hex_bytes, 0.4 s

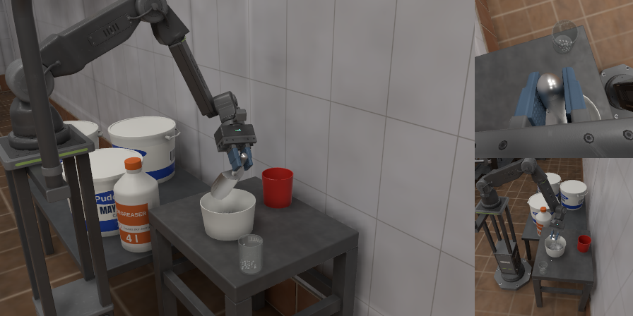R -1 472 1141, 21 72 -66, -90 -12 -42, 22. Camera 872, -1 37 93, 100 3 0

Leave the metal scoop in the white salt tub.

61F767B707E24E474FFC9
